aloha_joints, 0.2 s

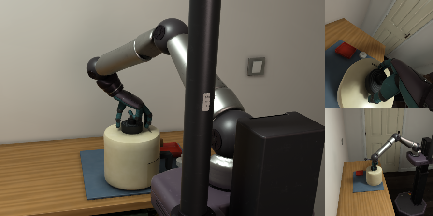R joints -7 61 22 58 -48 91 138, 637 66 224, 2 0 -100, -27 -96 0, 84, tips 15 -2 125, 24 96 125, 6 97 125, -10 40 66, -21 39 59. Torso joints 881. Base. Camera -693 472 778, 88 -34 -33, -35 -93 3
[-0.118, 1.056, 0.377, 1.005, -0.832, 1.592, 2.414, 0.87, 0.015, -0.002, 0.125, 0.024, 0.096, 0.125, 0.006, 0.097, 0.125, -0.010, 0.040, 0.066, -0.021, 0.039, 0.059, 0.881, 0.000, 0.000, 0.000]

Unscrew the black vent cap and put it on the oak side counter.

[-0.121, 1.218, 0.370, 0.681, -0.633, 1.874, 2.700, 0.79, 0.015, 0.002, 0.125, 0.024, 0.091, 0.125, 0.006, 0.092, 0.125, -0.010, 0.041, 0.065, -0.021, 0.039, 0.059, 0.882, 0.000, 0.000, 0.000]
